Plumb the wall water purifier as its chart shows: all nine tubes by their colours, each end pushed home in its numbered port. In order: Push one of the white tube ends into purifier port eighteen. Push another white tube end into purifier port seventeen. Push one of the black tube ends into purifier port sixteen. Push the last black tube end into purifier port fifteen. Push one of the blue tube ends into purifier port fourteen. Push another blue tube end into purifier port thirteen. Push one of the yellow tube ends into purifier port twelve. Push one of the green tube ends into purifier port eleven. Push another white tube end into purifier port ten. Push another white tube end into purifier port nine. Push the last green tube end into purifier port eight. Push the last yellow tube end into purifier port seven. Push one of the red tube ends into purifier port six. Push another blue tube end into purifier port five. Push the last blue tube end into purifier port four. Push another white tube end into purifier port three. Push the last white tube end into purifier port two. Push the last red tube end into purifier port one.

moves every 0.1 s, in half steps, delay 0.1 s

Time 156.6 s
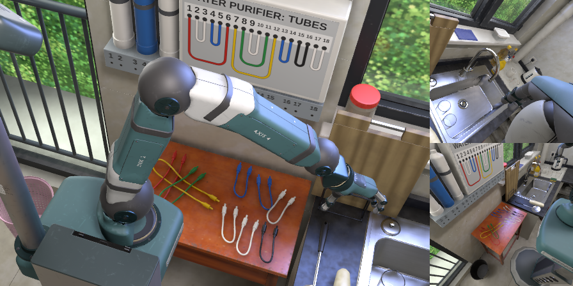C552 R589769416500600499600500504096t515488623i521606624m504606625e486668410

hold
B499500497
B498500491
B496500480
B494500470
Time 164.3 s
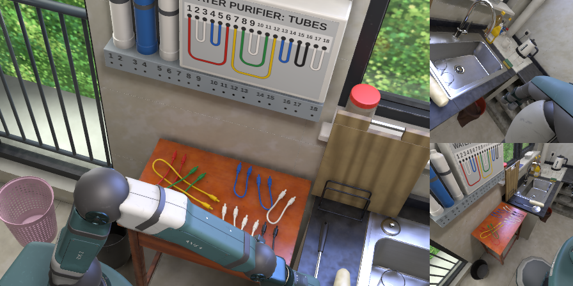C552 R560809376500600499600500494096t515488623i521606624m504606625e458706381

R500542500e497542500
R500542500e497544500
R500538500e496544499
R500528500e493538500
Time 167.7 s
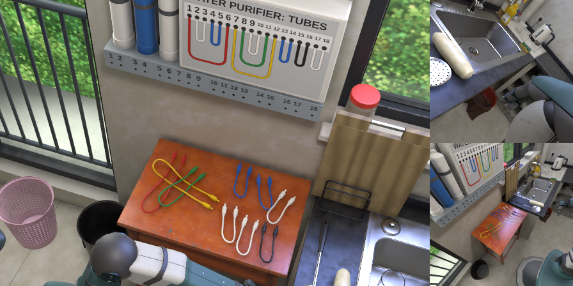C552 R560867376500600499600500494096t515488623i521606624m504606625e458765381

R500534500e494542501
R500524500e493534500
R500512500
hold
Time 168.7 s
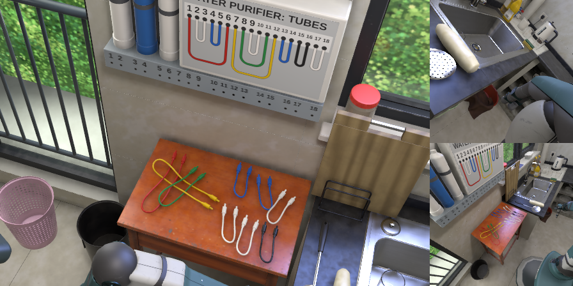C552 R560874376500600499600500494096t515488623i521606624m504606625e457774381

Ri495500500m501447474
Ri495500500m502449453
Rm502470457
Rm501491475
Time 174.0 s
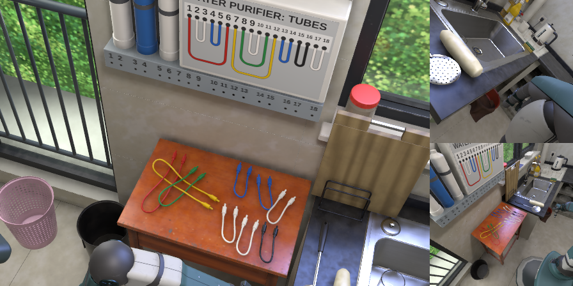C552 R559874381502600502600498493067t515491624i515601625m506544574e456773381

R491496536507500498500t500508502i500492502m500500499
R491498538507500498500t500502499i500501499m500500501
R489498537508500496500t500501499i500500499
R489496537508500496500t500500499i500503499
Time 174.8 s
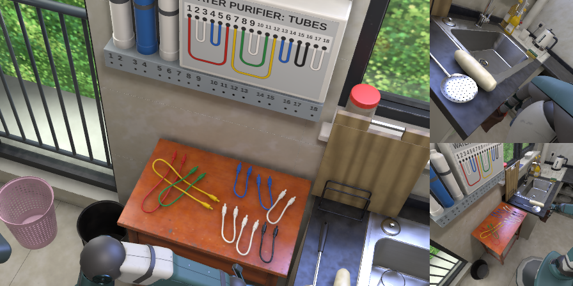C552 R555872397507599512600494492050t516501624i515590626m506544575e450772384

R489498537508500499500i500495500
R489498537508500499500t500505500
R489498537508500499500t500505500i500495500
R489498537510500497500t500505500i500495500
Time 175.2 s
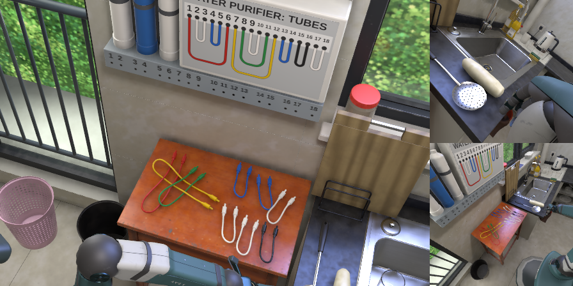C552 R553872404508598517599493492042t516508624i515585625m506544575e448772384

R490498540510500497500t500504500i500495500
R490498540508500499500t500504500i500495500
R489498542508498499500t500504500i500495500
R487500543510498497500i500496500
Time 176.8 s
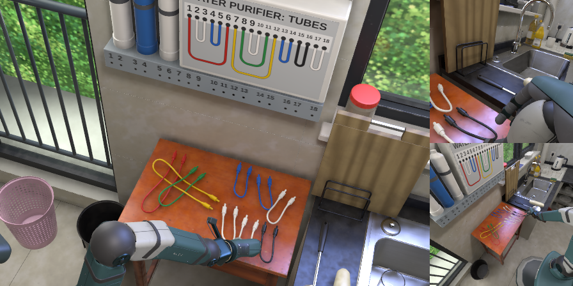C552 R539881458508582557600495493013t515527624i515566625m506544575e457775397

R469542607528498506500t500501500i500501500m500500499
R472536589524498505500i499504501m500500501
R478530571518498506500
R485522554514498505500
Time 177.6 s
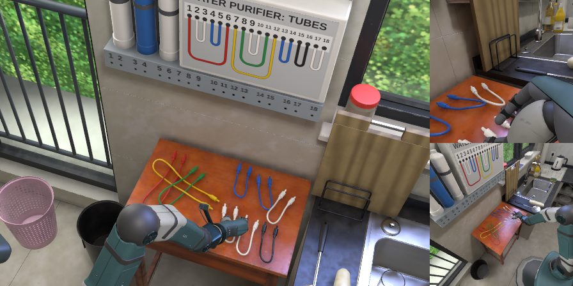C552 R533890481503569573600502494012t515528624i515566625m506544574e467782411

hold
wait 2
R504510508502500501500
R505520516503500502500
R507534530
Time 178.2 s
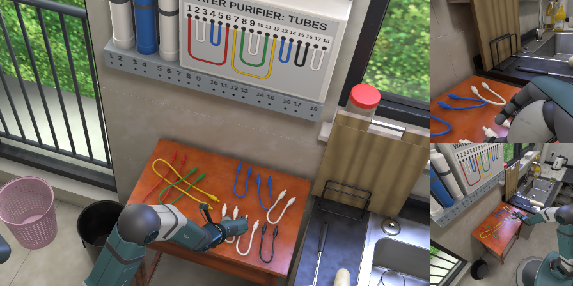C552 R534892482503568573600502494012t515528624i515566625m506544574e467783412

R507542540502496501500
R509548547501494498500
R511550548500494497500
R509548544501494498500
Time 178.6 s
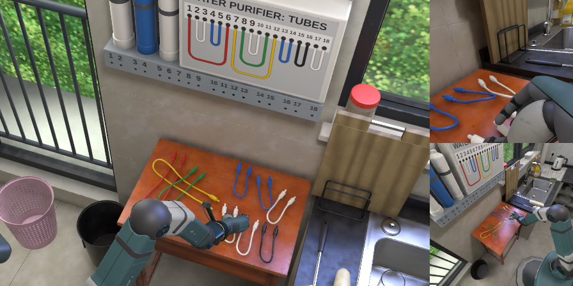C552 R536902492500568574600502498012t515528624i515566625m506544574e475792421

R505544536500496500500
R502538524500496500500
R501528516
R500520510
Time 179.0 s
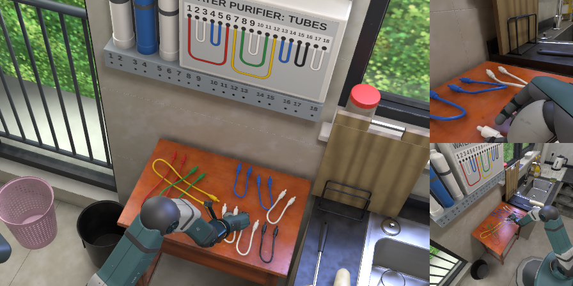C552 R536909498498568573600502500012t515528624i515566625m506544574e478797426

R501514506
R499510502
hold
hold
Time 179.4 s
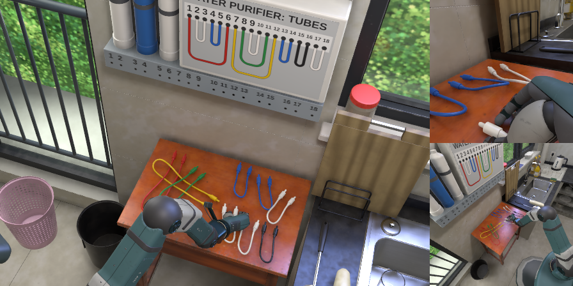C552 R536911499498567574600502501011t515528624i515565625m506544574e479800428

hold
Rt500505500i500495500
hold
Rt500505500i500495500
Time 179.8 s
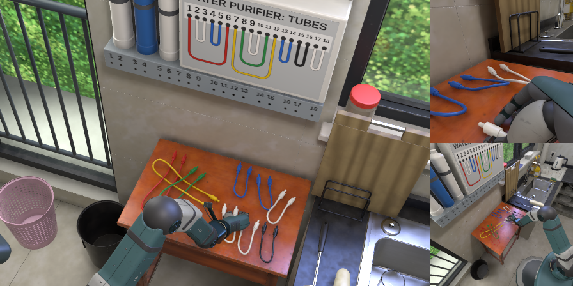C552 R537911499499567574600502501009t515530624i515564626m506544574e479800428

Rt500504500i500494500
Rt500504500i501494500
Rt500501500i500497499
Rt500505498i501493497m500500498
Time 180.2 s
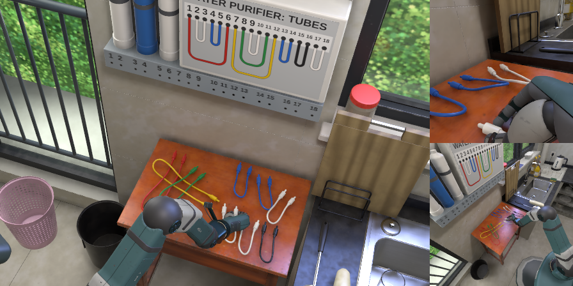C552 R537911499499567574600502500004t515533625i516560627m506544574e479800428

Rt500509497i501490496m500500497
Rt501510496m500500497
Rt501511497i502490497m500500497
R497504500502500501500m500500497
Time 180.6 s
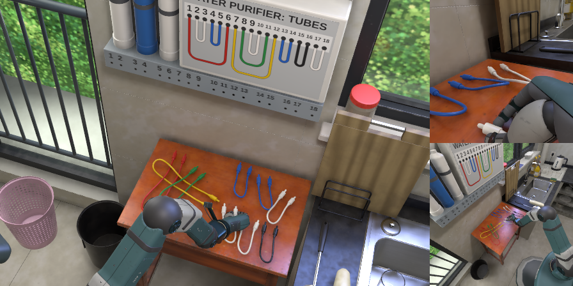C552 R536911499498568574600502501003t515534624i516559625m506544572e479800428

R497506500507504500500m500500497
R493508500514506501500i501490497m500500497
R487510500522508501500
R483514500526508502500m501500497
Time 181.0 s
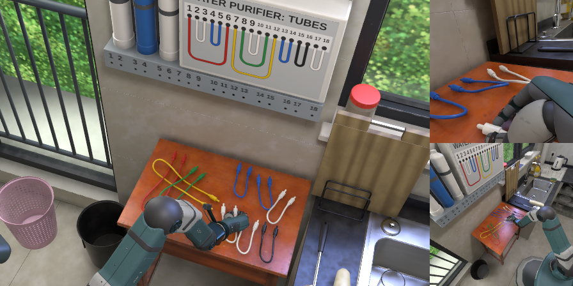C552 R536911499501562578600501498002t515534624i516559626m506544568e480801429

R482516501529508502500
R484516501528506503500m501500497
R486518502522506504500
R490516503518504503500t501507498i501493497
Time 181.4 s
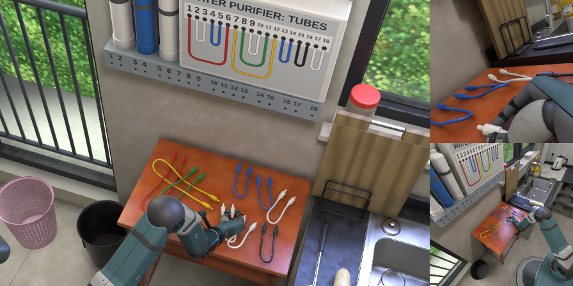C552 R533911499505548588600500494002t515534624i516559626m506544564e482805432

Rt499502499i500498499m500500501
Rt499498500i500501500m499500501
Rt499496500i500503500
Rt499494500i500506500m499500501
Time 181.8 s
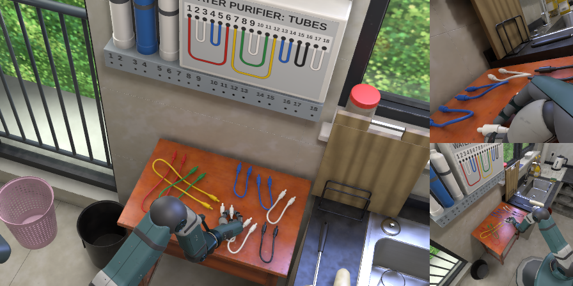C552 R533912500506542590600501493004t516533624i516560626m506544565e483808434

R499504502t498494500i499507500m500498504
R499504502t498494500i498507500m501498506
Rt498494500m501498507
Rt498495501i498505501m500500506
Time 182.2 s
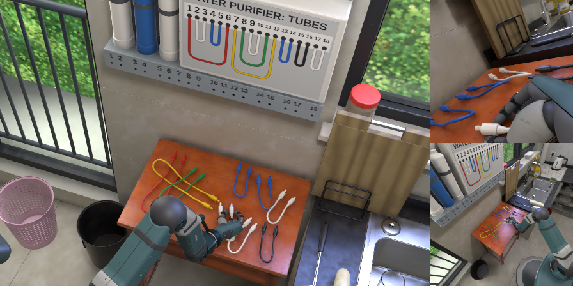C552 R533912500506542591600501493010t516528624i516564625m506542569e483809434

Rt499498501m500502506
R501506498t500505500i500499500m500502502
Rt500510498i500494498m500501499
Rt500513497i501491498m500500497
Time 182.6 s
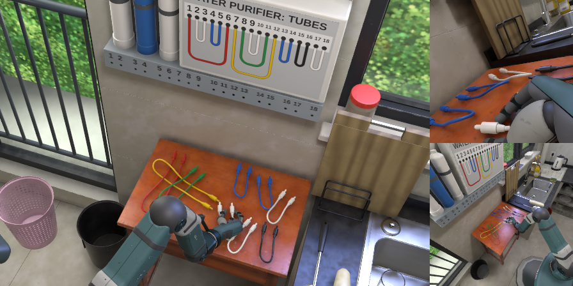C552 R533912500506542591600501493012t516527624i516565625m507543573e483808434

Rt500508498i501493498m500500497
Ri500496499m500500497
Rt499498501i499501501m500500497
R500500503t499497501i499502501
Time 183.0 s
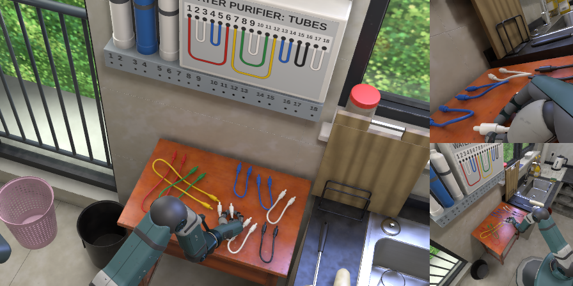C552 R533912500506542590600501493002t516534623i516561624m507543570e483809434

R501496508m500501499
R503496510m500501501
R502502507m500501502
R500506503500500500500t499496501i499503501m499500506
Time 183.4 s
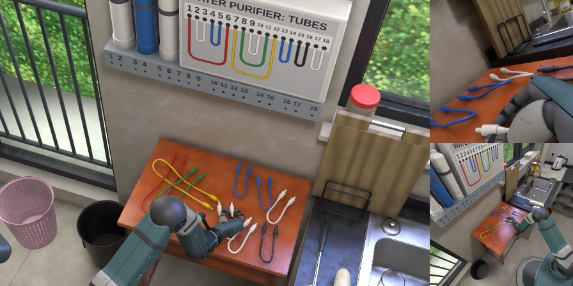C552 R533912501505542590600502493006t516532624i516563625m507543569e482808434

R500506500m499500507
Ri499504501
R502500501t499497500m500501504
Rt499497500i499504500
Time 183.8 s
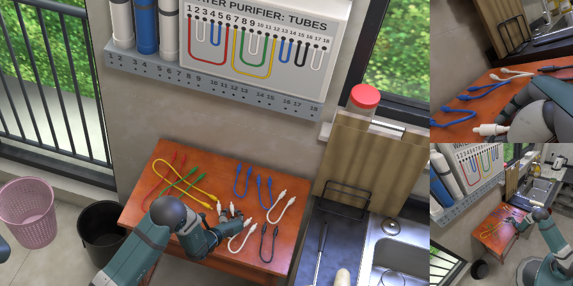C552 R533912501505542591600501493009t516529625i516563625m506543574e483809434

Ri499504500
Rt500500499
Rt500501500m500501501
Ri500501500
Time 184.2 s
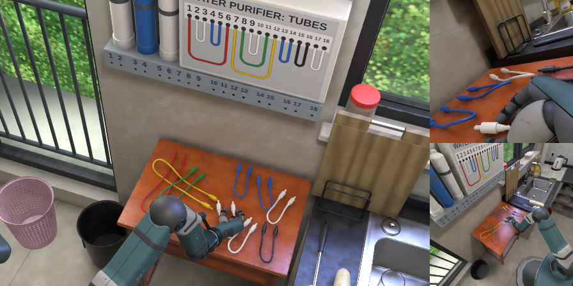C552 R533912501505542590600502493013t515527624i515567625m506544576e483808434

Rt500504500i500496500m500500499
Rt500505500
Ri500495500m500500499
Rt500504500i500500499
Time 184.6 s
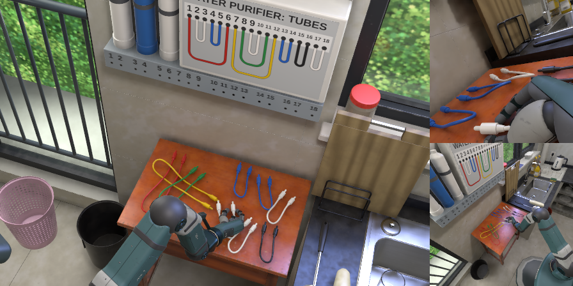C552 R534912501505542590600502493008t515531624i515565626m506543575e483808434

Rt500504500i500501500
Rt500504500
Rt500504500
Rt500504500
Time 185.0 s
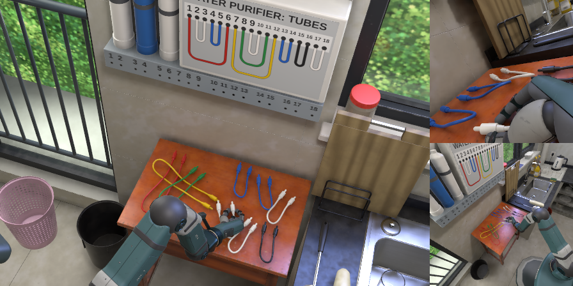C552 R533912501505542590600502493004t515536624i515565625m506544574e483808434

Rt500504500
Rt500501500i500498500
Rt500507498i501491498m500500498
Rt501513495i502485496m500500497
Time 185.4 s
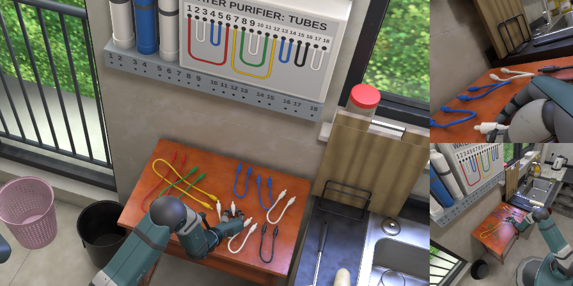C552 R533912501505542590600502493002t515538625i515565626m506544574e483808434

Rt501516494i502483495m500500497
Rm500500497
Rm500500497
R498494499502500501500m500500497
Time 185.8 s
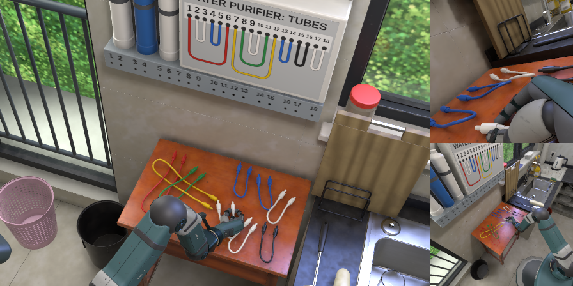C552 R533912501505542590600502493000t515539624i515563625m506544571e483808434

R498486499i503484495m500500497
R500478500502500501500t501512496i502487496m500500497
R500476500t500508498i501492498m500500497
R502476501t501507498m500500497
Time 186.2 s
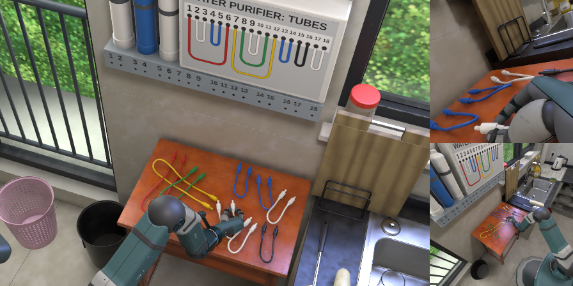C552 R533908501505542591600502493000t515538625i515563625m507544567e481806433

R500480500m500500497
R500488500i501492498m500501498
Rt500508497
hold
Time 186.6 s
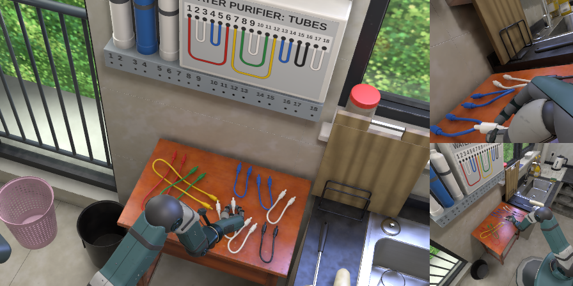C552 R533905501505542591600502493001t515538625i515563626m507545564e480804431

hold
hold
R500498500502500501500t501509497i502491497
R500494500t501511497i502489497
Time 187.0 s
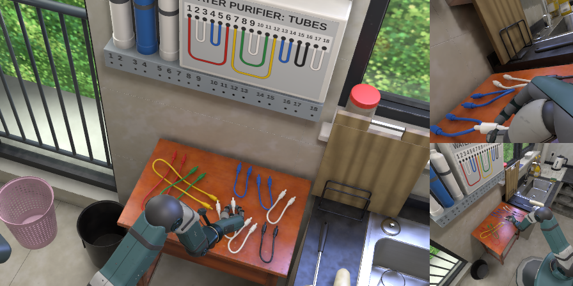C552 R533905501505542591600502493001t515538624i515563626m507545564e480804431

R503488500501500498500m500500499
R503482500501500496500t501511496
R506472499499498492500
R508460496498498489500
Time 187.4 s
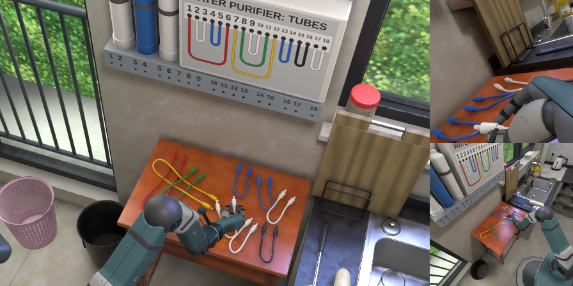C552 R534902501506541591600500493001t515538624i516563626m507545563e479802430

R514446495499498484500
R516434495499498479500
R520424493496498472500
R524414491497498465500
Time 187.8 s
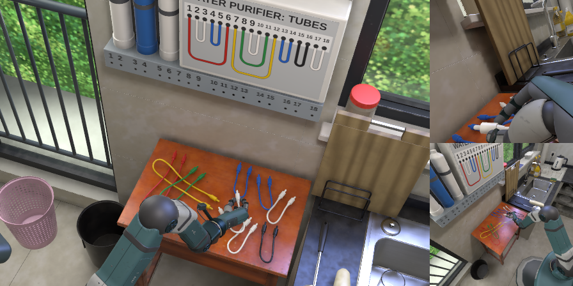C552 R537891500510541590599488494001t515538624i516563626m507545563e477797427

R530408490496498459500
R534404491494500455500
R540400490491502448500
R544400488491504443500t501512496i501487496
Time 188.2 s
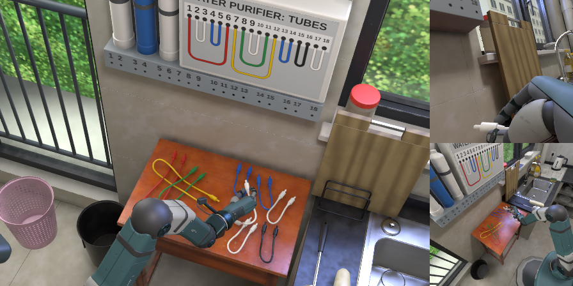C552 R543872498522541588591460496001t515538624i516563626m507545563e474790420

R547404488489508442500
R548406489489510442500t501514495i502485495
R550404493489514439500t502516494i503483494
R552406497489516439500t502519493i503481493
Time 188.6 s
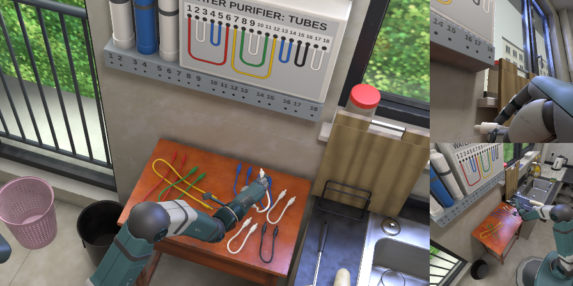C552 R554852495543535583567426497001t515538624i515563625m507545563e472787416

R554410501488518440500t502521492i503479492
R552410507489520444500t502523490i504477491
R550410513491520448500
R550416517492520454500
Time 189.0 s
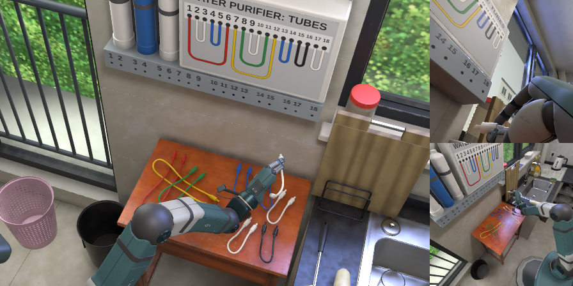C552 R566830496567518572527404499000t515539624i515562625m507545563e475789416

R546422522493518460500
R539428525494516465500
R533440525496512472500
R528450526499510479500
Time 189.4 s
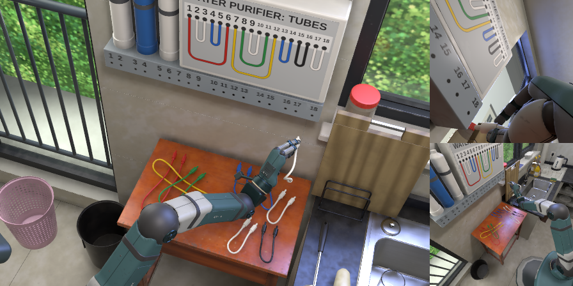C552 R575816500577504563504400502000t515539624i515562625m507545563e478792417

R522462524498506486500
R517470520498504489500
R511480516t502520492i504480492
R509488512500502497500t501513496i502487496
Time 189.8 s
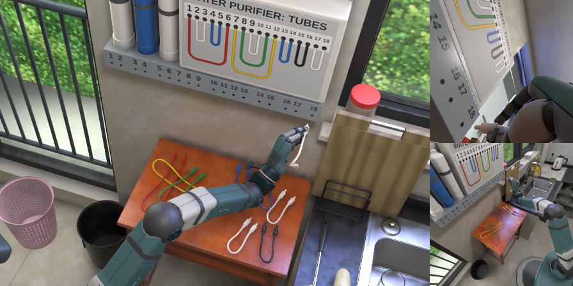C552 R579808504580497560494400503000t515539624i515562625m507545563e480795420

R504494508t501510497i502489497
R502496504
R500498503501500498500
hold
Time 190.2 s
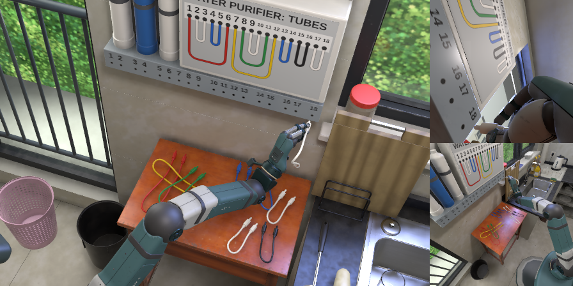C552 R580807506580497559494400503001t515538625i516562625m507545563e481796421

hold
hold
hold
hold
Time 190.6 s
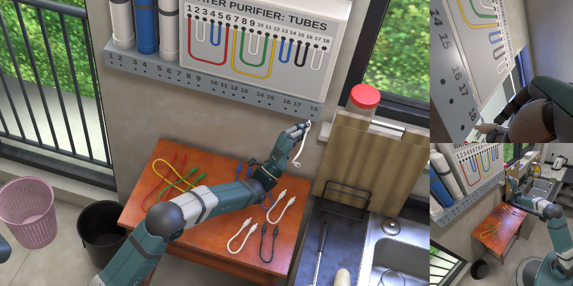C552 R580807506580496559493400503001t515538625i516562625m507545563e481797421

hold
hold
hold
R502502504500500497500
R503504510502502494500
